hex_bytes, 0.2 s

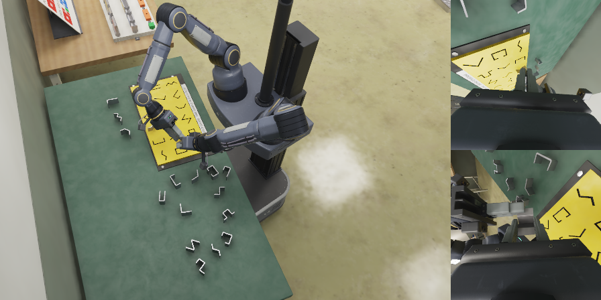R -113 1301 895, 62 71 -33, -62 71 34, 33. L -105 1309 860, -62 70 34, -78 -56 -29, 2. Base. Camera 1457, 5 84 54, 100 -6 0

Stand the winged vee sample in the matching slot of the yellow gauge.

800800800800800800961800800800800800800FFA800800800
